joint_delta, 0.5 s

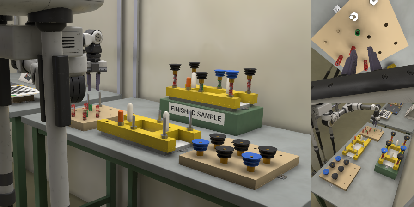R joints -86 98 82 82 82 99 115, 654 400 111, 0 0 -100, 92 -39 0, 26. Torso joints 617. Base. Camera -397 -976 407, 71 67 -21, 69 -72 2

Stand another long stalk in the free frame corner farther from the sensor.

R566492529313532490626500 B500500500
